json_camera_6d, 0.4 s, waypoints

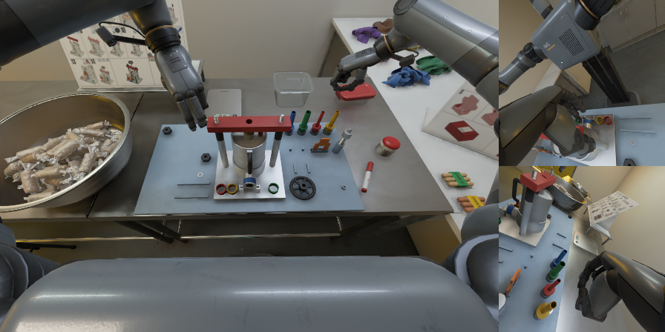R 315 -262 618, 0 52 85, -94 -28 17, 0, tips 17 39 107, 24 50 109, 6 44 69, -13 41 62. L -143 -122 432, 2 52 85, -56 -70 44, 51, tips 16 -13 124, 27 -80 125, 6 -81 125, -13 -40 67. Base. Head 0 58. Camera 587, 0 -52 -85
{"right": {"position": [0.315, -0.262, 0.618], "rotation": [-0.328, 0.806, -0.493, -0.945, -0.279, 0.171], "gripper": 0.000, "thumb": [0.017, 0.039, 0.107], "index": [0.024, 0.050, 0.109], "middle": [0.006, 0.044, 0.069], "ring": [-0.013, 0.041, 0.062]}, "left": {"position": [-0.143, -0.122, 0.432], "rotation": [-0.825, 0.489, -0.282, -0.564, -0.700, 0.437], "gripper": 0.051, "thumb": [0.016, -0.013, 0.124], "index": [0.027, -0.080, 0.125], "middle": [0.006, -0.081, 0.125], "ring": [-0.013, -0.040, 0.067]}, "base": [0.000, 0.000, 0.000], "head": [-0.008, 1.020]}

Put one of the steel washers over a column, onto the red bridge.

{"right": {"position": [0.322, -0.251, 0.650], "rotation": [-0.313, 0.810, -0.496, -0.950, -0.267, 0.163], "gripper": 0.000, "thumb": [0.017, 0.033, 0.108], "index": [0.025, 0.059, 0.109], "middle": [0.006, 0.044, 0.072], "ring": [-0.013, 0.041, 0.064]}, "left": {"position": [-0.143, -0.122, 0.432], "rotation": [-0.825, 0.489, -0.282, -0.564, -0.700, 0.438], "gripper": 0.050, "thumb": [0.016, -0.013, 0.124], "index": [0.026, -0.080, 0.125], "middle": [0.006, -0.080, 0.125], "ring": [-0.013, -0.040, 0.067]}, "base": [0.000, 0.000, 0.000], "head": [-0.008, 1.020]}
